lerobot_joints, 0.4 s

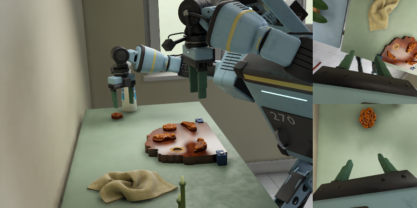R joints -20 81 72 80 82 -106 64, 340 -710 100, -1 1 -100, -99 -11 1, 75. L joints 149 2 -77 70 109 -109 52, 493 -36 297, -1 -1 -100, -37 -93 1, 60. Torso joints 277. Base. Camera 1201 801 568, -54 -80 -27, -82 57 -5
{"right_j1.pos": -20.2, "right_j2.pos": 81.1, "right_j3.pos": 72.1, "right_j4.pos": 79.7, "right_j5.pos": 82.5, "right_j6.pos": -105.9, "right_j7.pos": 64.2, "right_grip.pos": 68, "left_j1.pos": 148.7, "left_j2.pos": 1.6, "left_j3.pos": -77.3, "left_j4.pos": 69.6, "left_j5.pos": 109.3, "left_j6.pos": -109.5, "left_j7.pos": 52.2, "left_grip.pos": 55, "t1.pos": 277.3, "forward.pos": 0.0, "left.pos": 0.0, "turn_left.pos": 0.0}

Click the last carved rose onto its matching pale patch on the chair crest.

{"right_j1.pos": -20.2, "right_j2.pos": 89.6, "right_j3.pos": 67.3, "right_j4.pos": 50.4, "right_j5.pos": 82.1, "right_j6.pos": -99.4, "right_j7.pos": 68.2, "right_grip.pos": 68, "left_j1.pos": 148.7, "left_j2.pos": 1.6, "left_j3.pos": -77.3, "left_j4.pos": 69.6, "left_j5.pos": 109.3, "left_j6.pos": -109.5, "left_j7.pos": 52.2, "left_grip.pos": 55, "t1.pos": 277.3, "forward.pos": 0.0, "left.pos": 0.0, "turn_left.pos": 0.0}
